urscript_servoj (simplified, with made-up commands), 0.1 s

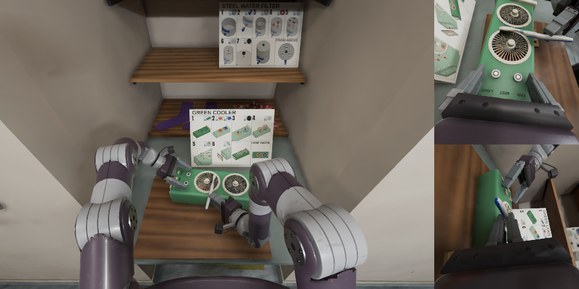R joints -15 34 61 96 -27 -88 92, 442 15 122, 73 65 -21, 24 5 97, 10. L joints 13 67 8 61 -132 -73 -137, 552 138 111, -8 -75 -66, -99 11 0, 90. Torso joints 756. Base. Camera 26 -1 816, 72 0 -69, 0 -100 0
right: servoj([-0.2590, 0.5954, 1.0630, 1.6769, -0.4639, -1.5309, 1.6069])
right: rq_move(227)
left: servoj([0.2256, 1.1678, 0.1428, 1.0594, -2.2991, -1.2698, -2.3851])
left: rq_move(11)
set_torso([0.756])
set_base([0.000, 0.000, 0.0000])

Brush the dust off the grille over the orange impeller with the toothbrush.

right: servoj([-0.3314, 0.5523, 1.1436, 1.7660, -0.3992, -1.6432, 1.5793])
right: rq_move(255)
left: servoj([0.2221, 1.1703, 0.1490, 1.0623, -2.2961, -1.2516, -2.3970])
set_base([0.000, 0.000, 0.0002])
